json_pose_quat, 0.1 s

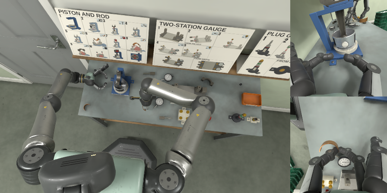R 468 -117 70, 1 0 -100, 98 18 1, 0, tips 0 -8 144, 23 84 143, 0 5 146, -23 87 142. L 592 158 57, 8 -98 -18, -96 -2 -29, 22, tips 0 21 129, 23 -103 129, 0 -19 131, -23 -99 132. Base. Camera 165 -145 1307, 27 3 -96, 12 -99 0
{"right": {"position": [0.468, -0.117, 0.070], "rotation": [0.001, 0.641, 0.767, 0.004], "gripper": 0.000, "thumb": [0.000, -0.008, 0.144], "index": [0.023, 0.084, 0.143], "middle": [0.000, 0.005, 0.146], "ring": [-0.023, 0.087, 0.142]}, "left": {"position": [0.592, 0.158, 0.057], "rotation": [0.360, 0.482, -0.599, 0.529], "gripper": 0.022, "thumb": [0.000, 0.021, 0.129], "index": [0.023, -0.103, 0.129], "middle": [0.000, -0.019, 0.131], "ring": [-0.023, -0.099, 0.132]}, "base": [0.000, 0.000, 0.000]}

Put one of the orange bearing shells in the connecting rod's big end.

{"right": {"position": [0.467, -0.117, 0.073], "rotation": [0.000, 0.641, 0.768, 0.002], "thumb": [0.000, 0.007, 0.137], "index": [0.023, 0.085, 0.142], "middle": [0.000, -0.019, 0.132], "ring": [-0.023, 0.089, 0.140]}, "left": {"thumb": [0.000, 0.020, 0.129], "ring": [-0.023, -0.102, 0.129]}}
